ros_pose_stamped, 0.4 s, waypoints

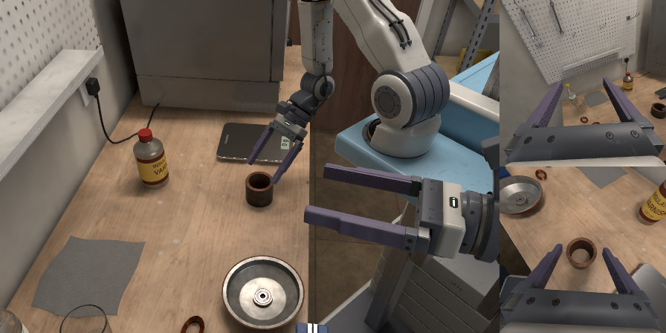R 419 -428 92, 71 2 -71, 3 -100 0, 80. L 638 -62 446, 50 -86 -7, -86 -49 -17, 80. Camera 901 136 775, -46 -58 -67, -78 62 -1
right_pose: {position: {x: 0.4186, y: -0.4282, z: 0.0922}, orientation: {x: -0.924, y: -0.012, z: -0.383, w: 0.008}}
right_gripper: {position: 0.0799}
left_pose: {position: {x: 0.6384, y: -0.0618, z: 0.4457}, orientation: {x: 0.600, y: -0.418, z: 0.618, w: 0.287}}
left_gripper: {position: 0.0800}

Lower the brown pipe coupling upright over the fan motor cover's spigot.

right_pose: {position: {x: 0.4438, y: -0.4267, z: 0.0312}, orientation: {x: -0.924, y: -0.012, z: -0.383, w: 0.008}}
left_pose: {position: {x: 0.6383, y: -0.0617, z: 0.4458}, orientation: {x: 0.600, y: -0.418, z: 0.619, w: 0.287}}
